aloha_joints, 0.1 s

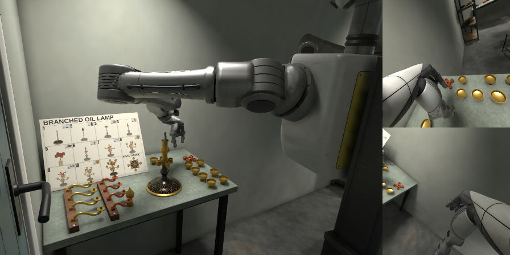R joints 76 71 -49 111 -104 80 -140, 585 -206 401, 0 -6 -100, 96 28 -2, 104, tips 9 -10 133, 25 112 135, 7 113 135, -11 113 131. L joints 57 74 -71 107 93 -36 0, 627 287 154, -11 -14 -98, -73 69 -1, 31, tips 13 -18 134, 16 -84 136, 7 -47 79, -11 -43 71. Torso joints 728. Base. Camera -397 569 543, 91 -30 -28, -30 -95 5
[0.998, 1.286, -1.243, 1.871, 1.619, -0.622, -0.002, 0.30, 0.013, -0.018, 0.134, 0.016, -0.084, 0.136, 0.007, -0.047, 0.079, -0.011, -0.043, 0.071, 1.325, 1.242, -0.863, 1.931, -1.809, 1.399, -2.449, 1.00, 0.009, -0.010, 0.133, 0.025, 0.112, 0.135, 0.007, 0.113, 0.135, -0.011, 0.113, 0.131, 0.728, 0.000, 0.000, 0.000]

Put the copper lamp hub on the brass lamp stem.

[0.990, 1.271, -1.271, 1.900, 1.431, -0.575, 0.204, 0.30, 0.013, -0.018, 0.134, 0.016, -0.084, 0.135, 0.007, -0.047, 0.080, -0.011, -0.043, 0.070, 1.325, 1.242, -0.863, 1.932, -1.809, 1.399, -2.449, 1.00, 0.009, -0.010, 0.133, 0.025, 0.112, 0.135, 0.007, 0.113, 0.135, -0.011, 0.113, 0.131, 0.728, 0.000, 0.000, 0.000]
